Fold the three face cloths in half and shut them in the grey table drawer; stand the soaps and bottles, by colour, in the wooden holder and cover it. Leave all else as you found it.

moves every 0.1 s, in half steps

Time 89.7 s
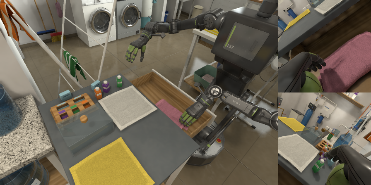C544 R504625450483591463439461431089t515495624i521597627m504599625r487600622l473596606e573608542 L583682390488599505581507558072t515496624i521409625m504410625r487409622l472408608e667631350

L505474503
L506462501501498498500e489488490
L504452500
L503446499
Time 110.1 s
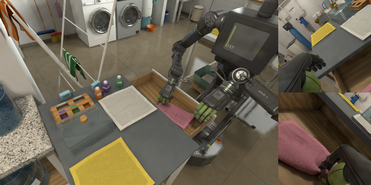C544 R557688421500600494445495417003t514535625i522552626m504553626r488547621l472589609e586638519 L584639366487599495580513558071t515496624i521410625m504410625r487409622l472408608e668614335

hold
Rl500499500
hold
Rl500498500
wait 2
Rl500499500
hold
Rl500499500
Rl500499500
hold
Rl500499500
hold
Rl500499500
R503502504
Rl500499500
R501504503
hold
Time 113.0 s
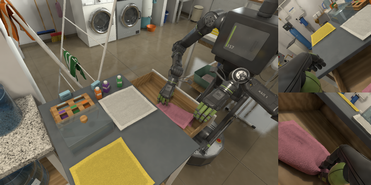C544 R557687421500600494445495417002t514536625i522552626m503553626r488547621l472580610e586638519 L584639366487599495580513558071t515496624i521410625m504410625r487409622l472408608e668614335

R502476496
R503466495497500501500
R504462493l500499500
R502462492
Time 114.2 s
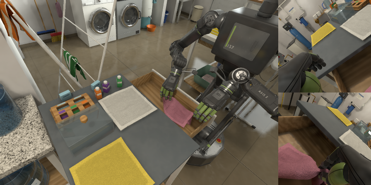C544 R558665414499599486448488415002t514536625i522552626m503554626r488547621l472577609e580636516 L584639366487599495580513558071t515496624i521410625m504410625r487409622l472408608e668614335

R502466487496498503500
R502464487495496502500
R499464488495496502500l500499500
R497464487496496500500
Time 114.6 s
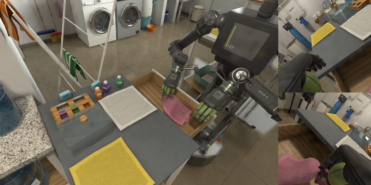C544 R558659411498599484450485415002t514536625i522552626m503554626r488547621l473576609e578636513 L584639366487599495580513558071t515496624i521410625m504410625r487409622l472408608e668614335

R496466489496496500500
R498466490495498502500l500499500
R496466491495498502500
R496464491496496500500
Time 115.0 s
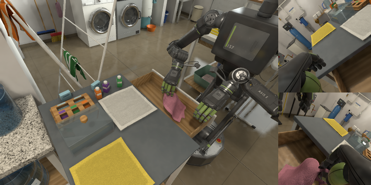C544 R556651408498598480453481414002t514536625i522552626m503554626r488547621l473575609e575635511 L584639366487599495580513558071t515496624i521410625m504410625r487409622l472408608e668614335

R494464490496496500500l500499500
R496466491496496500500
R496466491495496502500
R494464490495498502500l500499500
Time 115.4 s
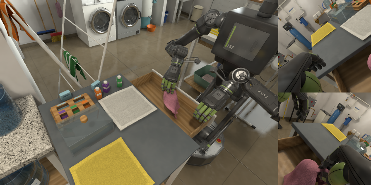C544 R555644406498597476455478413002t514536625i522552626m503554626r488547621l472574609e571634509 L584639366487599495580513558071t515496624i521410625m504410625r487409622l472408608e668614335

R494464490496498500500
R492464489496496500500l500498500
R491466491495496502500
R493466492495496502500
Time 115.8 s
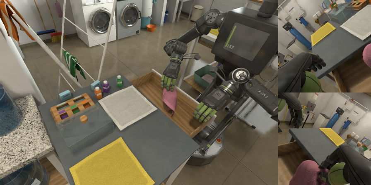C544 R553636404498596473457474413002t514536625i522552626m503554626r488547621l472572609e567632506 L584639366487599495580513558071t515496624i521410625m504410625r487409622l472408608e668614335

R495472493l500498500
R496480496497498501500
R499488497
Rl500498500
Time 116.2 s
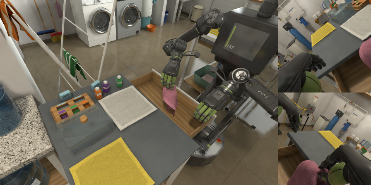C544 R552633402498596471459473413002t514536625i522552626m503554626r488547621l472571609e565631504 L584639366487599495580513558071t515496624i521410625m504410625r487409622l472408608e668614335

Rl500498500
Rl500498500
Rl500498499
Rl500497499
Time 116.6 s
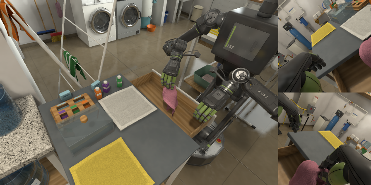C544 R552633402498596471459473413002t514536625i522553626m503554626r488547621l472568609e565631504 L584639366487599495580513558071t515496624i521410625m504410625r487409622l472408608e668614335

hold
R502500501
Rl501499500
Rl501499500
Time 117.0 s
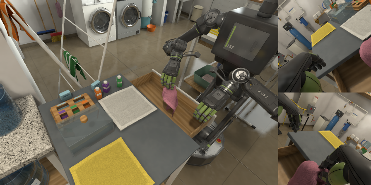C544 R552633402498596471459473413002t514536625i522553626m503554626r488547621l472566609e566631504 L584639366487599495580513558071t515496624i521410625m504410625r487409622l472408608e668614335

hold
hold
hold
hold
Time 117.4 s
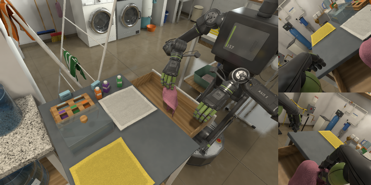C544 R552633402498596471459473413002t514536625i522553626m503554626r488547621l473566609e566631504 L584639366487599495580513558071t515496624i521410625m504410625r487409622l472408608e668614335

hold
hold
hold
hold
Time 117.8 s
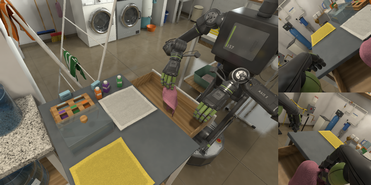C544 R552633402498596471459473413002t514536625i522553626m503554626r488547621l473566609e566631504 L584639366487599495580513558071t515496624i521410625m504410625r487409622l472408608e668614335

hold
hold
hold
hold
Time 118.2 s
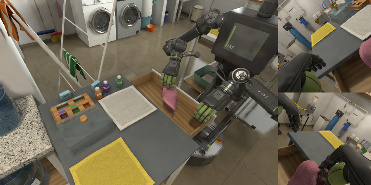C544 R552633402498596471459473413002t514536625i522553626m503554626r488547621l473566609e566631504 L584639366487599495580513558071t515496624i521410625m504410625r487409622l472408608e668614335

hold
hold
R499498497500508500500
R496498494500516500500
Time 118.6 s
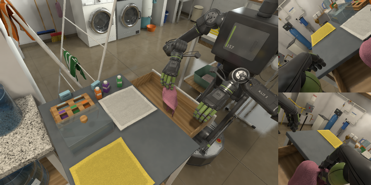C544 R551633402497596471455473415002t514536625i522553626m503554626r488547621l473566609e566631503 L584639366487599495580513558071t515496624i521410625m504410625r487409622l472408608e668614335

R493500492497524501500
R490506493497532501500
R491510496499534502500
R492510498498532504500
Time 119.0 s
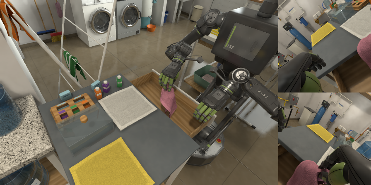C544 R549635401491595472439472426002t514537625i522552626m503554626r488547621l473566609e570636498 L584639366487599495580513558071t515496624i521410625m504410625r487409622l472408608e668614335

R492514503497526501500
R494520508498518499500
R491526513500512500500
R490530515500510500500
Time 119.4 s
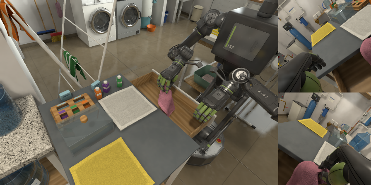C544 R546640402486595472428471437001t513537625i522552626m502554626r488547621l473566609e575639498 L584639366487599495580513558071t515496624i521410625m504410625r487409622l472408608e668614335

R488532519498510499500
R488532519498508499500
R487528521500504500500
R489524521501502498500
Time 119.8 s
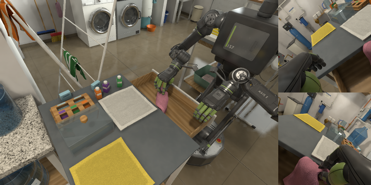C544 R543647406485595472425471440001t513537625i522552626m502554626r488547621l473566609e579640503 L584639366487599495580513558071t515496624i521410625m504410625r487409622l472408608e668614335

R491524522501502498500
R492524525
R494522526503500499500
R494520526
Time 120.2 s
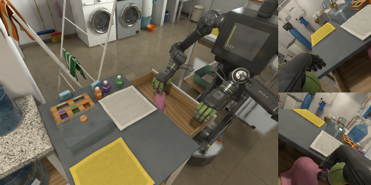C544 R542653412486596474425473440001t513537625i522552626m502554626r488547621l473566609e580639510 L584639366487599495580513558071t515496624i521410625m504410625r487409622l472408608e668614335

R495522529502500496500
R494522530
R495520529501500498500
R495520529e499484533
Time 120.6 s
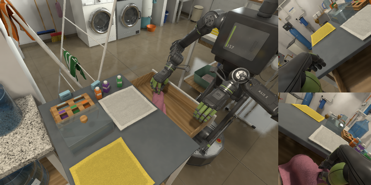C544 R540657417488596475424475440001t513537625i522552626m502554626r488547621l473566609e582637517 L584639366487599495580513558071t515496624i521410625m504410625r487409622l472408608e668614335

R495518529504500497500e496482531
R495520529
R493520528502498496500
R495520529502498496500
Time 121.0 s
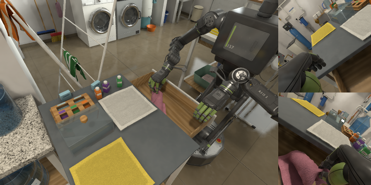C544 R538663424491597476424478439001t513537625i522552626m502554626r488547621l473566609e582633523 L584639366487599495580513558071t515496624i521410625m504410625r487409622l472408608e668614335

R495518529504498497500
R495518529504498497500
R495520529504498497500
R495520529502498496500
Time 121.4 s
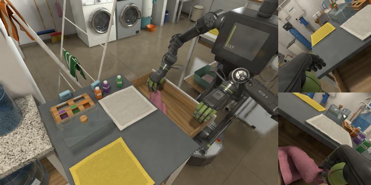C544 R537667430493597478424481437001t513537625i522552626m502554626r488547621l473566609e582629529 L584639366487599495580513558071t515496624i521410625m504410625r487409622l472408608e668614335

R495518529502498496500
R494518530504498497500
R495518529504498497500
R495518529504500497500
